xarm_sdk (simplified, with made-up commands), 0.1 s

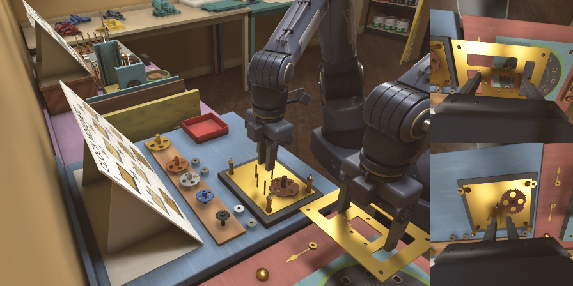R 457 -46 91, 0 -1 -100, -1 100 -1, 20. L 431 209 105, 0 0 -100, -1 100 0, 88. Base. Camera 835 442 553, -38 -74 -55, -87 48 -5
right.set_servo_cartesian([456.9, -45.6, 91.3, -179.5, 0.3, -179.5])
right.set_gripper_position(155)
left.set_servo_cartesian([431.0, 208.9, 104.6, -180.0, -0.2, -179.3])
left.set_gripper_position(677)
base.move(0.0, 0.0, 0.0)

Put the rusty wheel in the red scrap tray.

right.set_servo_cartesian([433.2, -16.8, 88.7, -179.7, 0.0, -179.5])
left.set_servo_cartesian([431.0, 208.8, 105.7, -180.0, -0.1, -179.3])
left.set_gripper_position(600)
base.move(0.0, -0.1, 0.0)
